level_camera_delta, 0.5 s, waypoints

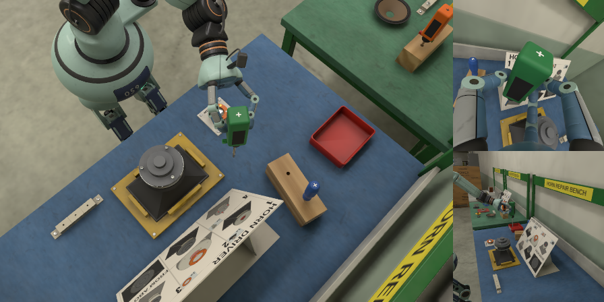R 18 712 359, 22 35 -91, -97 6 -22, 31, tips 0 -38 146, 8 14 141, -7 14 141. Base. Camera 1909, 1 92 39, 100 -1 0

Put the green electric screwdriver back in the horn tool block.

R645590495500455499485t500525492i493486493m508486492
